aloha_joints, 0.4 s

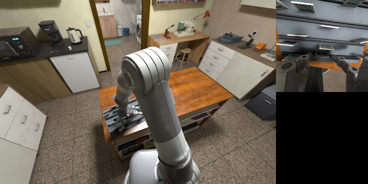R joints -34 27 -3 124 -12 33 89, 438 210 70, 3 -6 -100, 46 -89 6, 57, tips 0 -41 176, 30 125 157, 0 39 178, -30 125 157. Torso joints 763. Camera 20 151 832, 68 -5 -73, -7 -100 0
[-0.600, 0.479, -0.060, 2.171, -0.217, 0.579, 1.551, 0.37, 0.000, -0.041, 0.176, 0.030, 0.125, 0.157, 0.000, 0.039, 0.178, -0.030, 0.125, 0.157, 0.763]

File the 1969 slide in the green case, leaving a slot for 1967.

[-0.602, 0.501, -0.061, 2.172, -0.209, 0.550, 1.561, 0.38, 0.000, -0.041, 0.176, 0.030, 0.126, 0.156, 0.000, 0.039, 0.178, -0.030, 0.126, 0.156, 0.763]
